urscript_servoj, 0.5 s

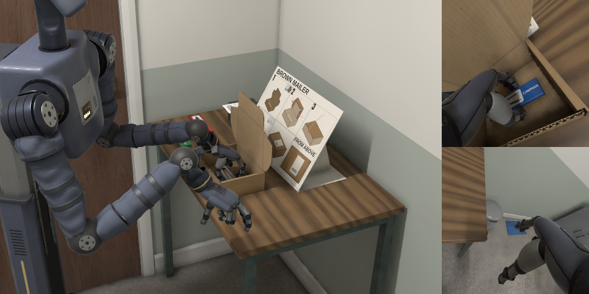R joints 16 6 -30 112 -6 -91 30, 506 -78 129, 0 0 -100, 100 0 0, 96, tips 15 -12 123, 24 105 124, 6 106 125, -10 40 66, -21 39 59. L joints -7 12 0 110 -10 -74 39, 452 322 18, 0 0 -100, -83 -56 1, 50, tips 15 -21 124, 24 -86 126, 6 -86 126, -10 -43 57, -22 -41 52. Torso joints 766. Base. Camera 724 -1424 1140, -15 86 -49, 99 17 0
servoj([0.2794, 0.0998, -0.5179, 1.9529, -0.0968, -1.5859, 0.5169]) # right
rq_move(0) # right
set_thumb([0.015, -0.012, 0.123]) # right
set_index([0.024, 0.105, 0.124]) # right
set_middle([0.006, 0.106, 0.125]) # right
set_ring([-0.010, 0.040, 0.066]) # right
set_little([-0.021, 0.039, 0.059]) # right
servoj([-0.1165, 0.2173, -0.0034, 1.9219, -0.1769, -1.2921, 0.6877]) # left
rq_move(123) # left
set_thumb([0.015, -0.021, 0.124]) # left
set_index([0.024, -0.086, 0.126]) # left
set_middle([0.006, -0.086, 0.126]) # left
set_ring([-0.010, -0.043, 0.057]) # left
set_little([-0.022, -0.041, 0.052]) # left
set_torso([0.766])
set_base([0.000, 0.000, 0.0000])

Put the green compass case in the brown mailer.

set_index([0.023, 0.106, 0.124]) # right
set_ring([-0.010, 0.041, 0.066]) # right
servoj([-0.0766, 0.2293, 0.0148, 2.0466, -0.1457, -1.4504, 0.6407]) # left
rq_move(105) # left
set_thumb([0.015, -0.011, 0.125]) # left
set_index([0.024, -0.083, 0.126]) # left
set_middle([0.006, -0.082, 0.126]) # left
set_ring([-0.010, -0.041, 0.065]) # left
set_little([-0.022, -0.040, 0.058]) # left
set_base([0.000, 0.000, -0.0002])
